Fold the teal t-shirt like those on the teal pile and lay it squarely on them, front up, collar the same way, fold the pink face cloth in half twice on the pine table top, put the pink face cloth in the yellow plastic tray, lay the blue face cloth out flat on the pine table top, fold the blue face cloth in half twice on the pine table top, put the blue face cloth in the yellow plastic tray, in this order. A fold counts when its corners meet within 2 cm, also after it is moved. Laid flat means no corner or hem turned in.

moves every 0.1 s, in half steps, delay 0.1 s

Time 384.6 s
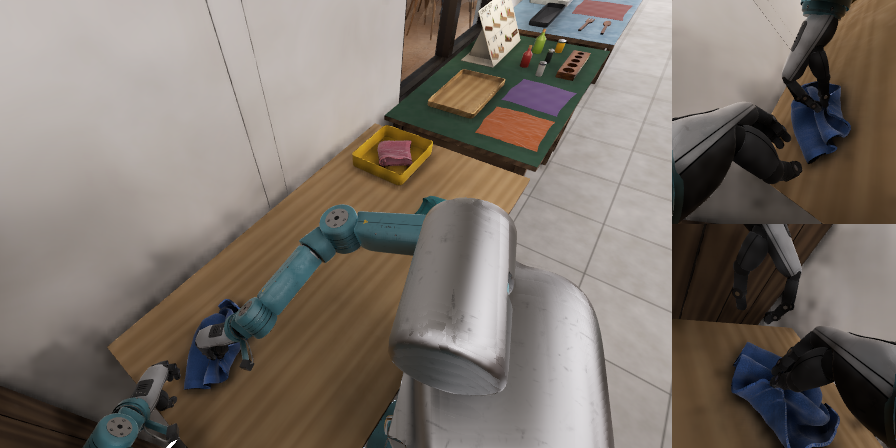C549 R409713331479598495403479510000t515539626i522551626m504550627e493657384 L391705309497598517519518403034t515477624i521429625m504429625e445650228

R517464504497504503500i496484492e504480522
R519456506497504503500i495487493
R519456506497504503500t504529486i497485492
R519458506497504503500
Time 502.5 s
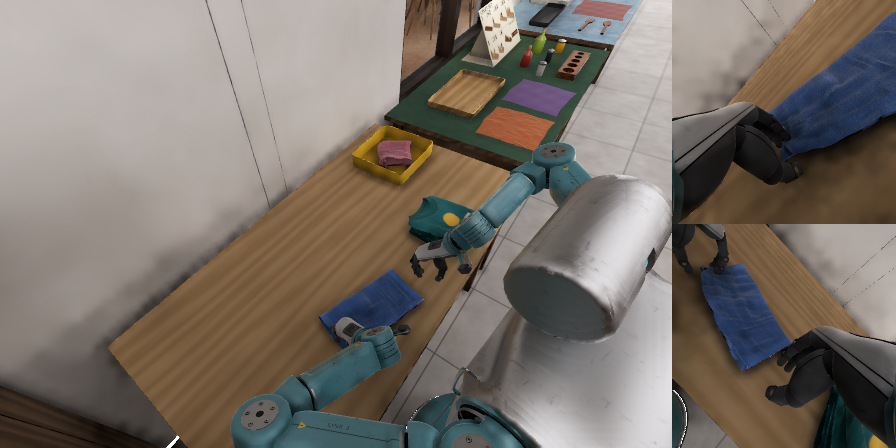C549 R552712385509599487413514547035t515522624i521572625m504572625e628649423 L494725342497600502571503429038t515480624i522428625m504427626e463654276

L496484504497500497500
L494482503497500497500i499499500m500501499
L490482499497504497500
L484480493497508497500
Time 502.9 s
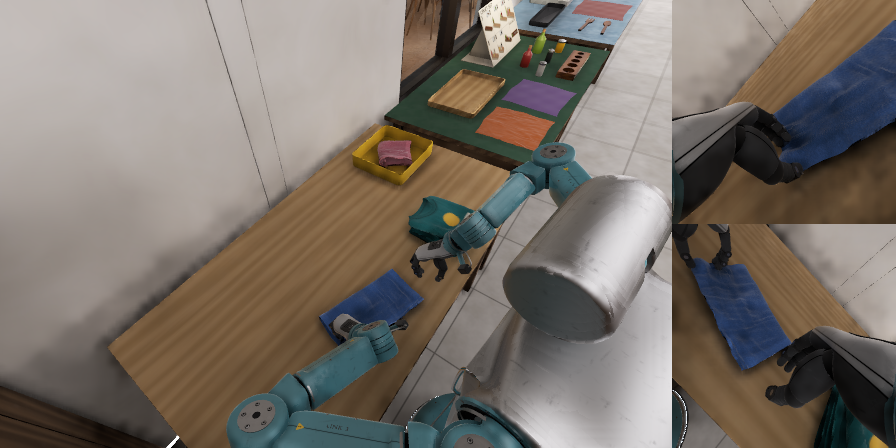C549 R552712385509599487413514547035t515522624i521572625m504572625e628649423 L494721343500600500571500429038t515480624i522428625m504425626e462651275

L476478485499514496500
L470478479499520496500
L466484475500524497500
L466488475500524497500
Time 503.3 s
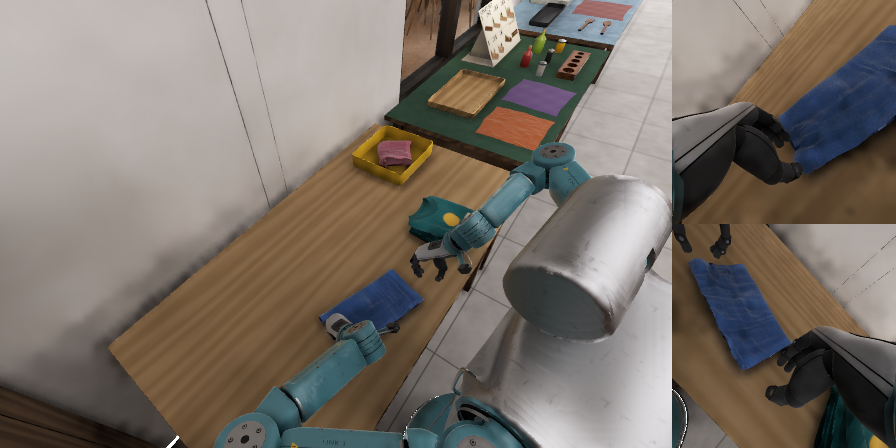C549 R552712385509599487413514547035t515522624i521572625m504572625e628649423 L489717340502600498563497423038t515480624i521427625m504427625e461646266

L466494475500522500500
L464500474500520500500
L463502475500522500500e509484445
L463504472500522500500
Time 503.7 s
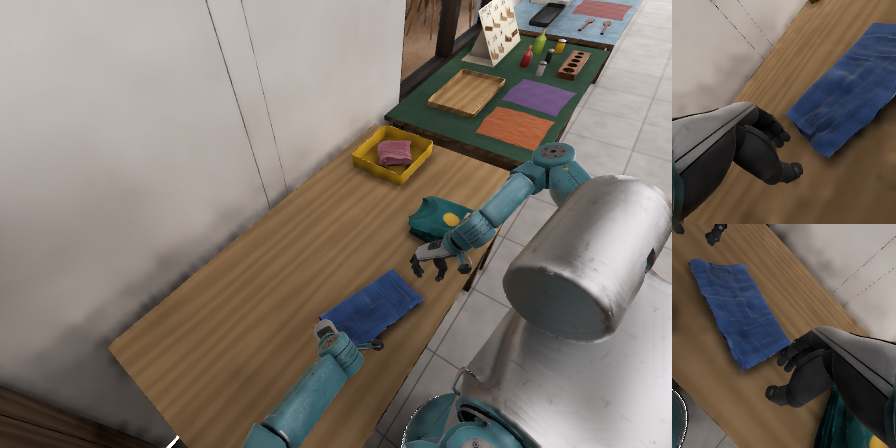C549 R552712385509599487413514547035t515522624i521572625m504572625e628649423 L482715335503600498549497413038t515480624i521427625m504427625e461643251

L461506471500522500500
L460508470499524499500
L456512468499526499500
L458514471501524499500
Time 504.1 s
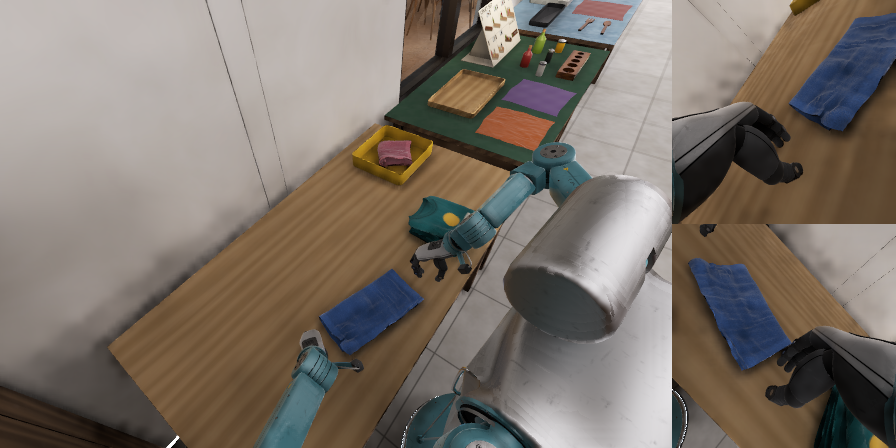C549 R552712385509599487413514547035t515522624i521572625m504572625e628649423 L473717328503600497534497406038t515480624i521427625m504427625e464641240

L473508482503514500500
L490502493
hold
hold
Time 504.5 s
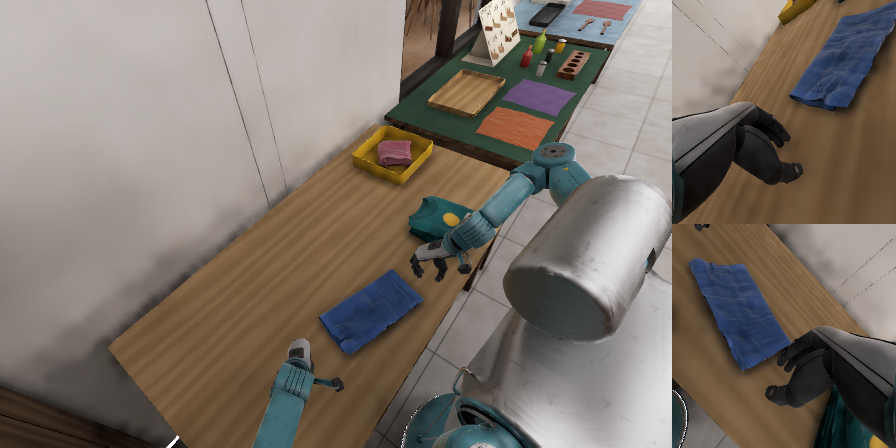C549 R552712385509599487413514547035t515522624i521572625m504572625e628649423 L467718324503600499523498403038t515480624i521427625m504427625e466640235

L510494521497492497500
L519486543494486494500
L522484552493482496500
L521488551493482496500
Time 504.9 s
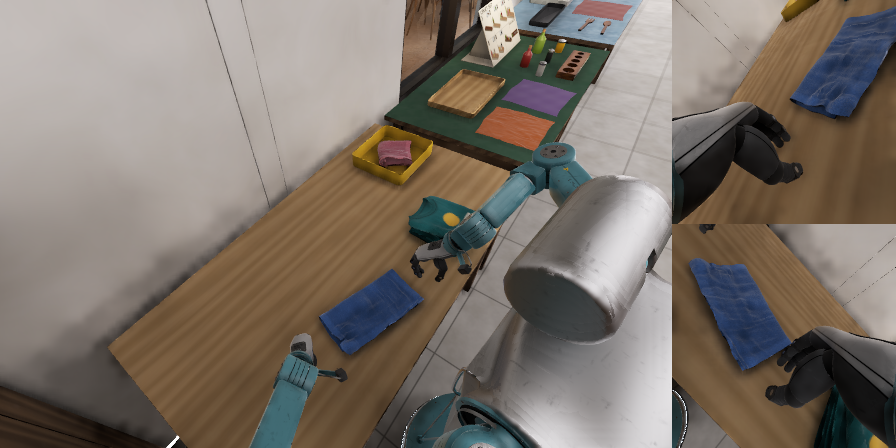C549 R552712385509599487413514547035t515522624i521572625m504572625e628649423 L470717329505600497528495404038t515480624i521427625m504427625e464640240

L521492545493484496500
L522494543494484497500
L523494542494486497500
L522498541494486497500
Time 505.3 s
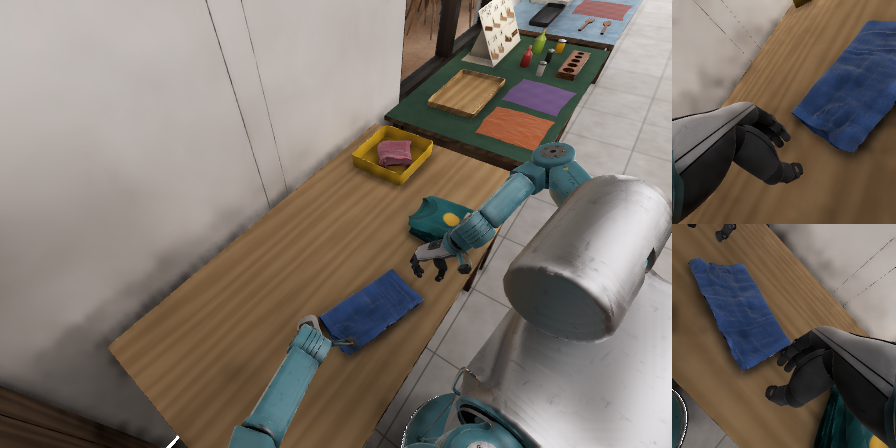C549 R552712385509599487413514547035t515522624i521572625m504572625e628649423 L474715338509599492540489409038t515480624i521427625m504427625e461639254

L523500542494486500500e497494567
L526504542493486502500
L525508541493486502500
L525512538492486500500
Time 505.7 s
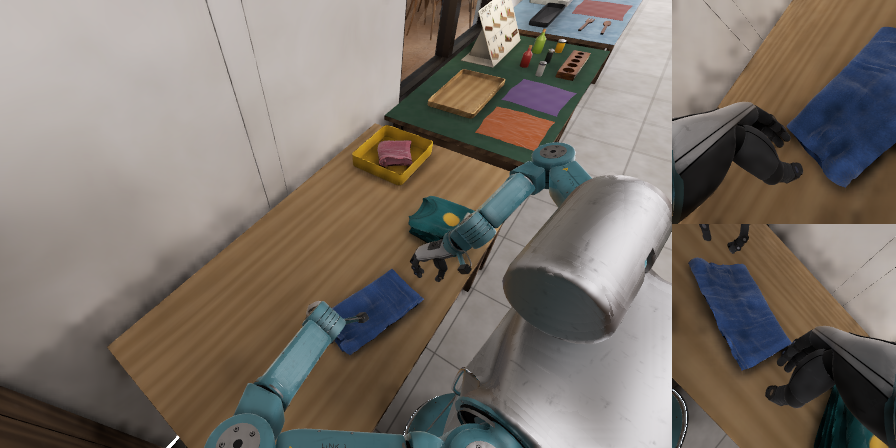C549 R552712385509599487413514547035t515522624i521572625m504572625e627649423 L480715347510599488549485414038t515480624i521427625m504427625e460639268

L520512531493490502500
L515514522496494501500
L506514511
L501514504
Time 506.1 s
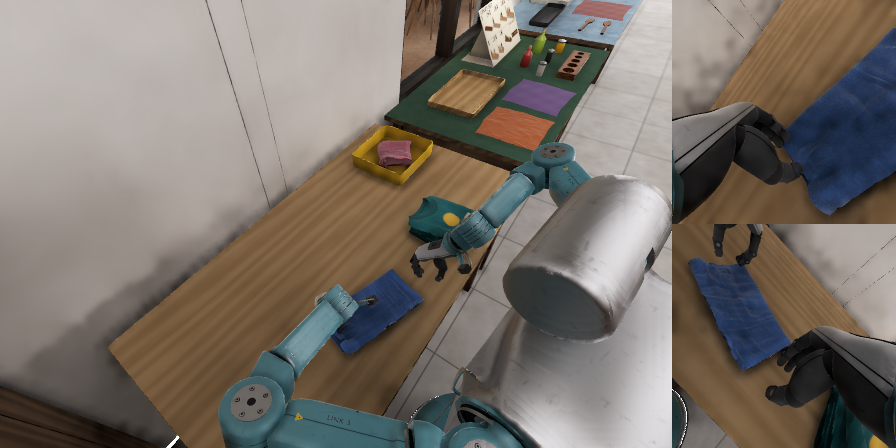C549 R552712385509599487413514547035t515522624i521572625m504572625e628649423 L484718354511598484555481419038t515480624i521427625m504427625e462640279

L499518501
L499520501
L499520501
L499520501
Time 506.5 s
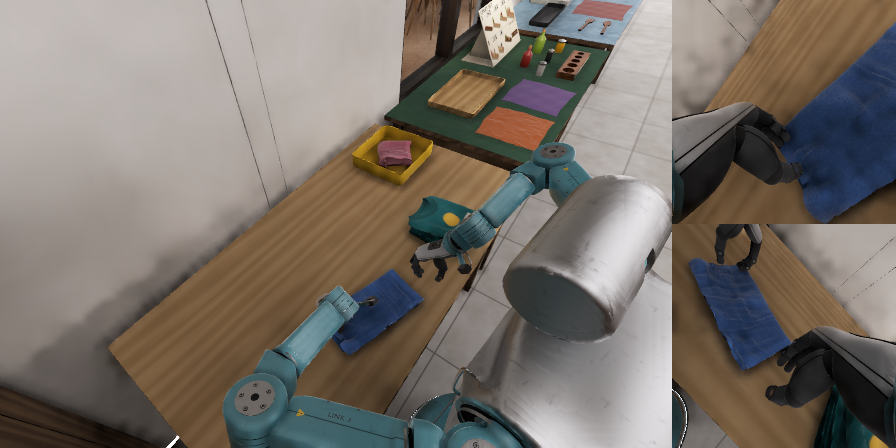C549 R552712385509599487413514547035t515522624i521572625m504572625e628649423 L484721355511598484556481419038t515480624i521427625m504427625e462642281

hold
L500504500
hold
hold
L497500503
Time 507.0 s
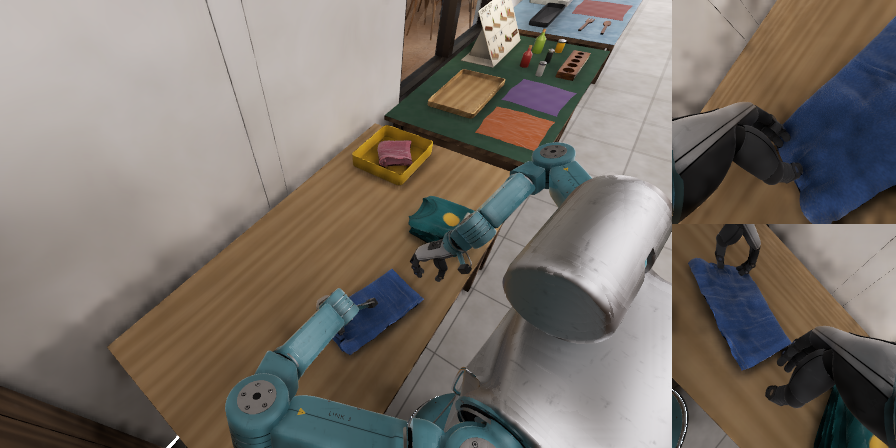C549 R552712385509599487413514547035t515522624i521572625m504572625e628649423 L484724355511598484556481419038t515480624i521427625m504427625e462644281

L493500507i500499501
L493500510e502494510
L493500510
L493500510
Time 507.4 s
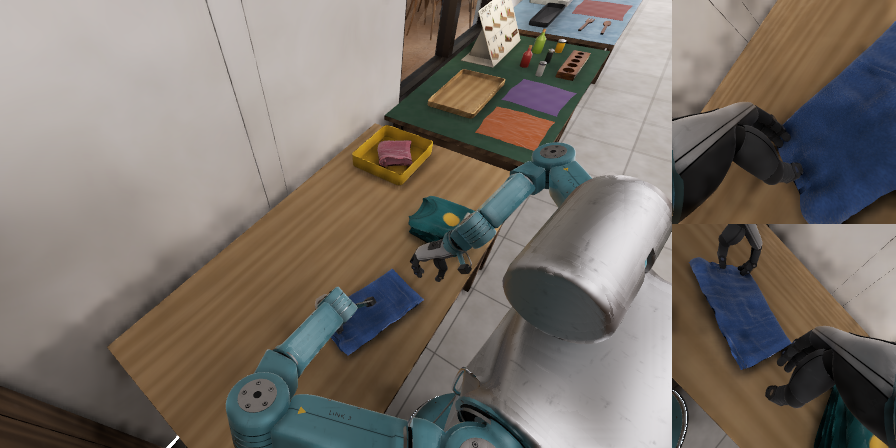C549 R552712385509599487413514547035t515522624i521572625m504572625e628649423 L483724356511598484556481419038t515480624i521427626m504427625e462644282

L493500510i501499500
L493502510
L493502510
L493500510
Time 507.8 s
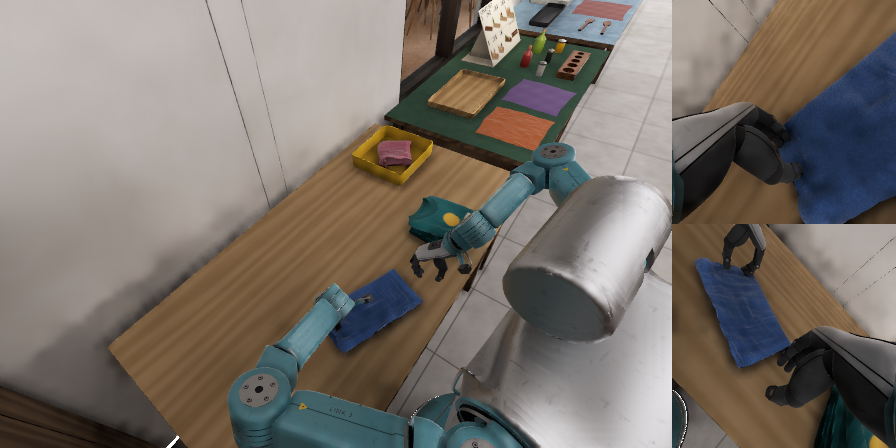C549 R552712385509599487413514547035t515522624i521572625m504572625e628649423 L481724358511598484556481419038t515480624i521427626m504427625e463643283

L493500510
L493500510i500499500
L493502510
L492502509
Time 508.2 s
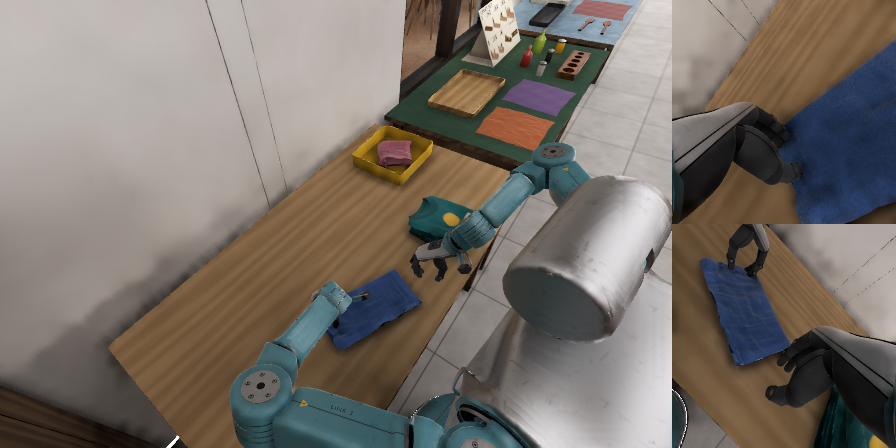C549 R552712385509599487413514547035t515522624i521572625m504572625e628649423 L480724360511598484556481419038t515480624i522427625m504427625e463644285

L493500507
L496500504i499499500m500500501
hold
hold
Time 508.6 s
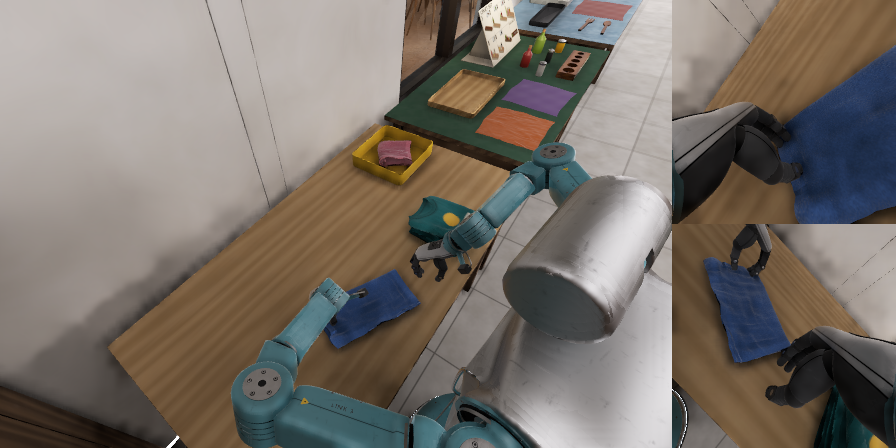C549 R552712385509599487413514547035t515522624i521572625m504572625e628649423 L479724362511598484556481419038t515480624i521427625m504427625e463644286

Li500499500
L500500500
L501492499
L501484496501502501500
L499482496504502501500m500500499
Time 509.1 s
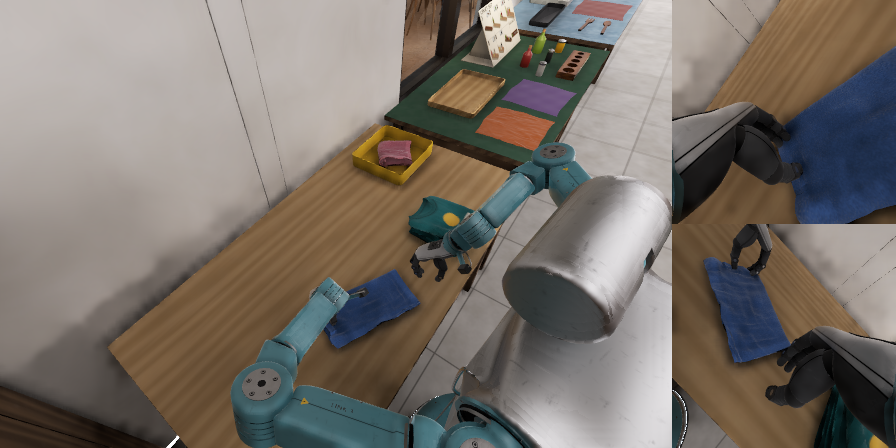C549 R552712385509599487413514547035t515522624i521572625m504572625e628649423 L479723362511598484555481419038t515480624i521427625m504427626e463643285

L497482494504504501500
L494484489506508503500
L487486482507512504500i500501500
L478488474510518504500e491488449
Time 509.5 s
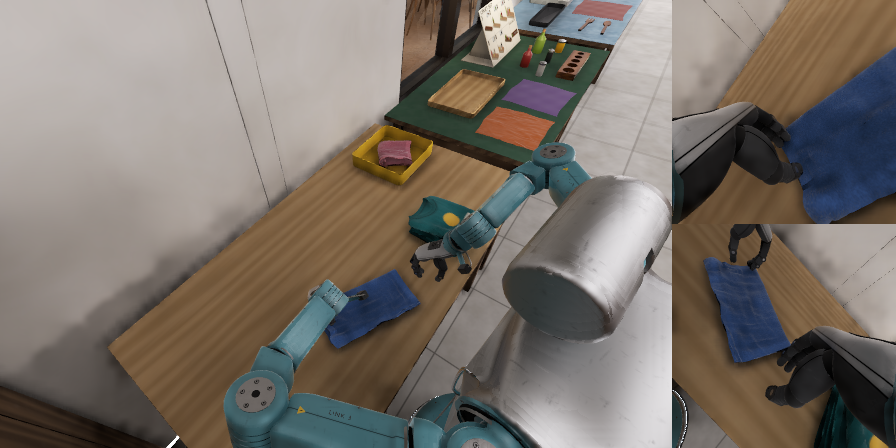C549 R552712385509599487413514547035t515522624i521572625m504572625e628649423 L478719360508599488552486416038t515480624i521426625m504427625e462642282

L474490469510522504500
L471492467511522505500
L471496467511520505500
L471498469509516506500
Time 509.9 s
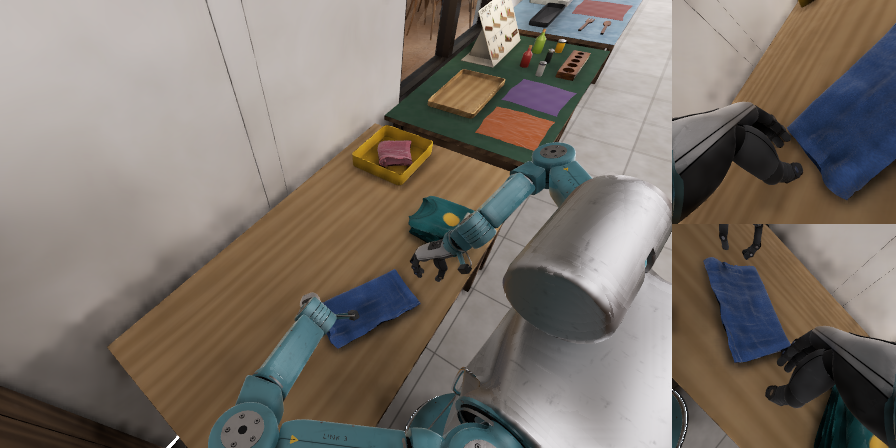C549 R552712385509599487413514547035t515522624i521572625m504572625e628649423 L472717354503600495539495408038t515480624i521427625m504427625e460640270

L474500475507514504500
L476502479507514504500
L474506481509514503500
L473508479509512503500
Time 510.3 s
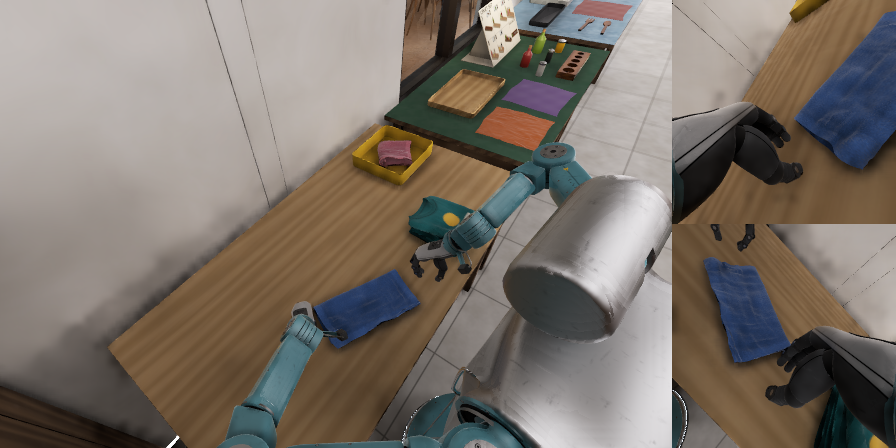C549 R552712385509599487413514547035t515522624i521572625m504572625e628649423 L466717349499600501528501404038t515480624i521427625m504427625e460641260

L474510481509510503500
L484506490
hold
hold
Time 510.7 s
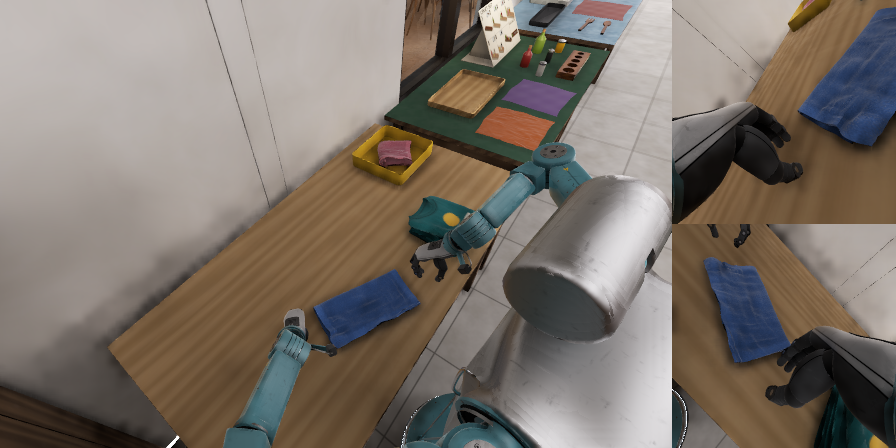C549 R552712385509599487413514547035t515522624i521572625m504572625e628649423 L462719346498600506523506403038t515480624i521427625m504427625e461642254

hold
R477498498499492501500 L503496497501510499500e500486500
R453498494496486501500 L504492496504522499500
R442498494496484501500 L503488497506526497500e501482493
R445498494497484503500 L504490496506526497500e501488493
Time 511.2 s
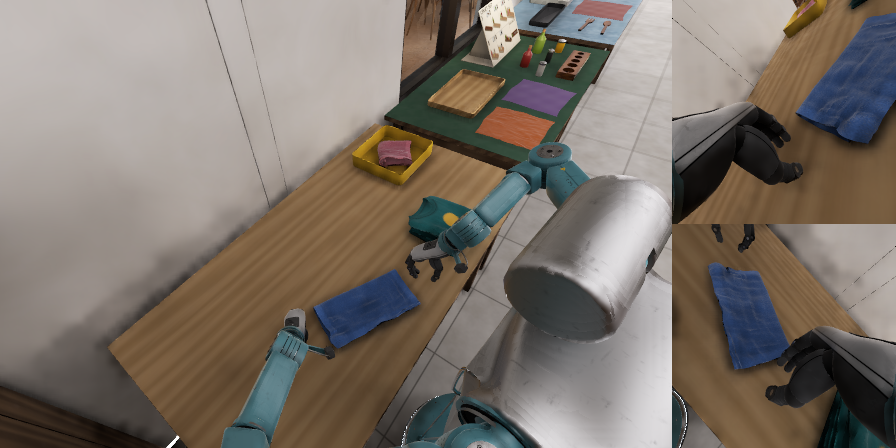C549 R547712384509599486411514542035t515522624i521572625m504572625e624649423 L462718345499600508515508401038t515480624i521427625m504427625e461639253

R448498494499484504500 L504490496506524497500e501494493
R449498492497484503500 L504492496504524499500e501504490
R448498491497484503500 L506492497506526497500
R450500491497484503500 L506492497506526497500
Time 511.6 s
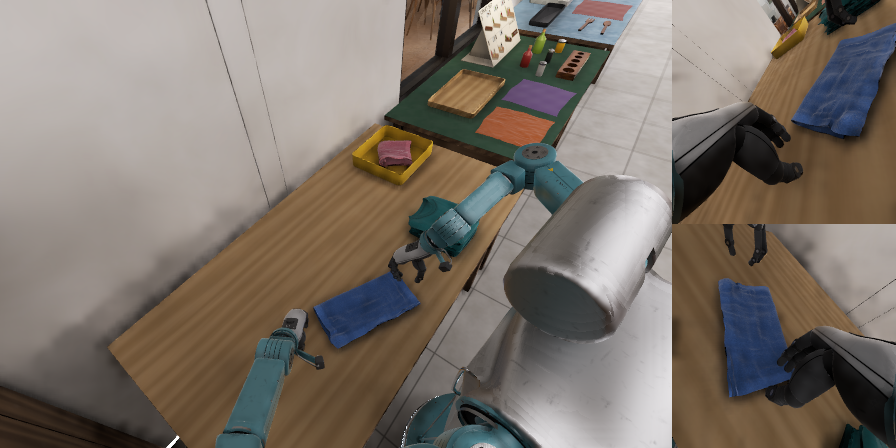C549 R535711383509598485406514531035t515522624i521572625m504572625e615648423 L463715345503599511497511401038t515480624i521427625m504427625e461638252

R453500491499484501500 L506494497506526497500
R455500490497484500500e462492494 L507496496507526498500
R455500490496486501500 L507496496507526498500
R455500490497486503500 L507496498507526498500
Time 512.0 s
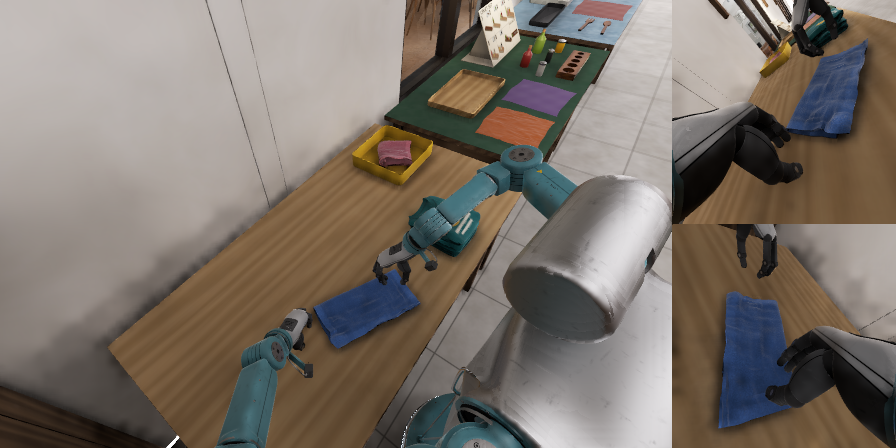C549 R525711380511598484403514519035t515522624i521572625m504572625e606648421 L465714344507599515479516404038t515480624i521427625m504427625e462643249

R459500488497486503500 L507498498508526497500
R459500488499486501500 L507498498508526497500
R460500487497484500500 L508500497508526497500
R459500485496484501500 L508502500510528498500
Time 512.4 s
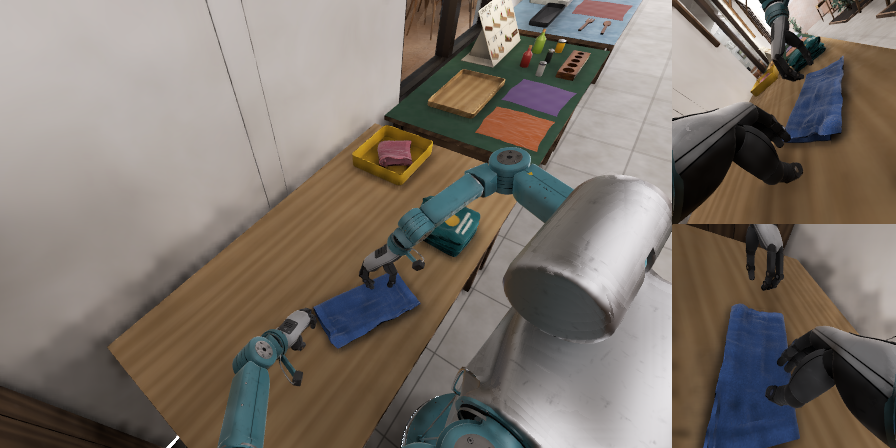C549 R516711378511598483401513508035t515522624i521572625m504572625e598648419 L466713344512597519461522410038t515480624i521427625m504427625e462648249

R457502484496484501500 L508504500508530497500
R459502482497484500500 L510504501508532497500
R459504482497484500500 L511504503510532496500
R459504482496482499500e459504477 L513504504513532496500e498516531
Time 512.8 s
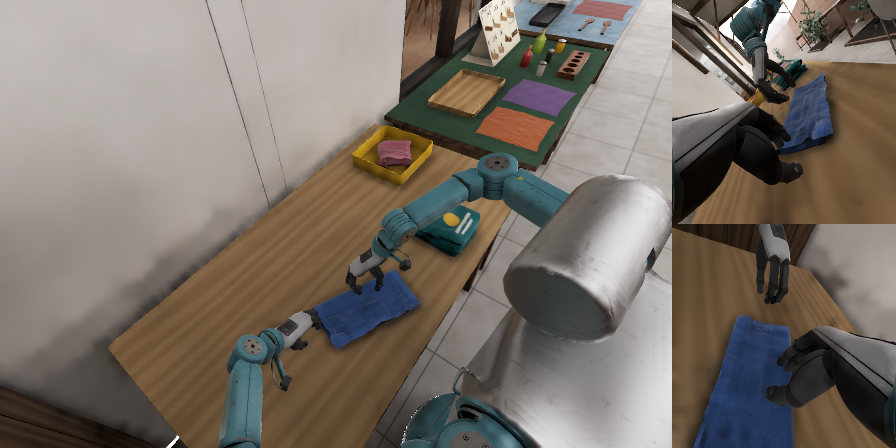C549 R507711374513597482401513496035t515522624i521572625m504572625e589649415 L469714344519596522443529423038t515480624i521427625m504427625e462652252

R459506482496482499500e460506475 L513506504513532496500
R459506482497484500500e460510472 L513506507513532496500
R461506482496484499500 L514508508513532496500
R464506482496484499500 L514506508513530496500e506532537
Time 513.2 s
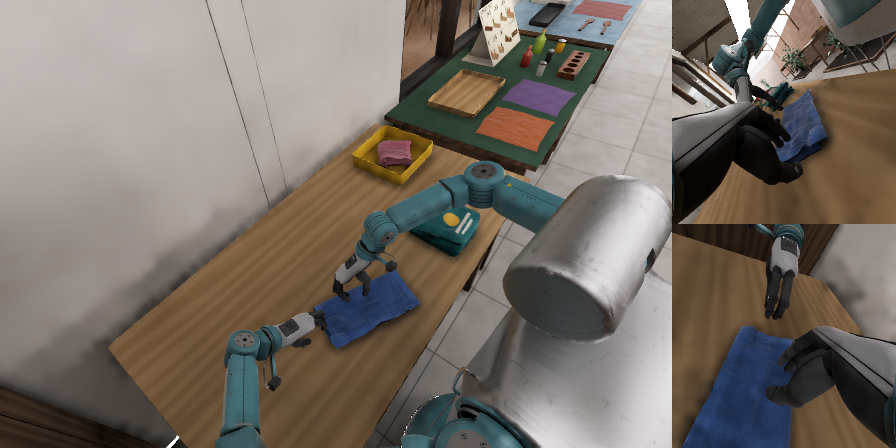C549 R498713370517597481402513483035t515522624i521572625m504572625e580651410 L472715345528593526428538442038t515480624i521427625m504427625e462656259

R467508482496486499500 L514508505510526496500
R470508485497488500500 L514508505510522496500
R473508488497490500500 L513506507510520498500e508522527
R477508489497492500500 L511508505507516498500e509524522
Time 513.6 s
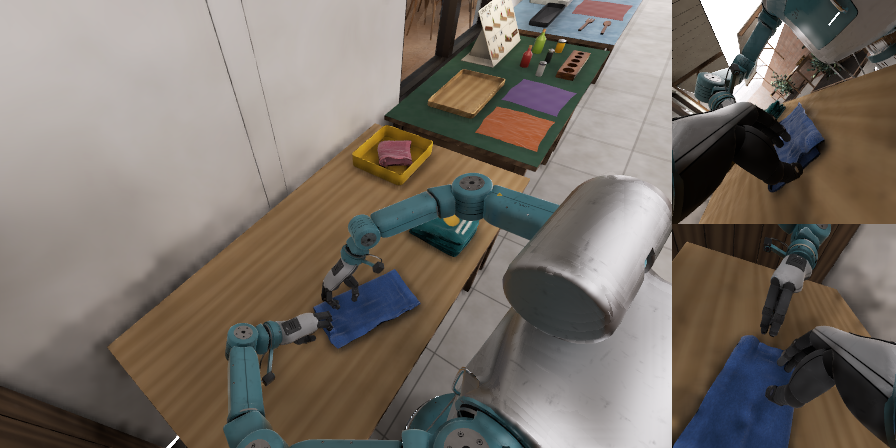C549 R491714367520596480405514472035t515522624i521572625m504572625e573654403 L475716346536589527420544461038t515480624i521427625m504427625e464662266

R483510489 L510508507504512499500
R487510490500498500500 L510508507504508499500
R491510492500498500500 L509508506
R494512492 L509508503
